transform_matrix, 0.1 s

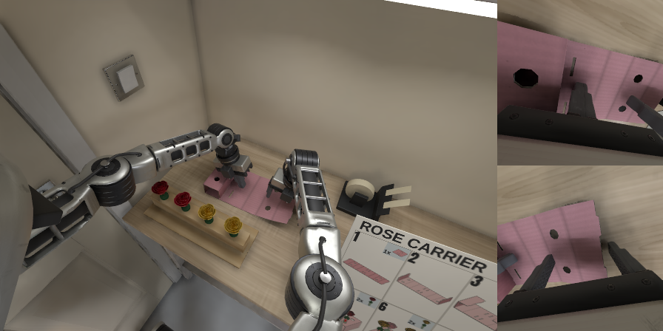R 619 -83 34, 4 10 -99, 2 -99 -10, 94. L 624 73 16, 5 -31 -95, 2 -95 31, 0. Camera 227 -150 655, 57 29 -77, 47 -88 2
right matrix: 0.999 0.022 0.043 0.619 0.018 -0.994 0.104 -0.083 0.045 -0.103 -0.994 0.034; gripper: 0.094
left matrix: 0.999 0.021 0.048 0.624 0.035 -0.951 -0.307 0.073 0.039 0.309 -0.950 0.016; gripper: 0.000

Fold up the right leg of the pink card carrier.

right matrix: 0.999 0.024 0.041 0.620 0.019 -0.994 0.104 -0.082 0.044 -0.104 -0.994 0.033
left matrix: 0.999 0.019 0.045 0.623 0.032 -0.950 -0.310 0.071 0.037 0.311 -0.950 0.010
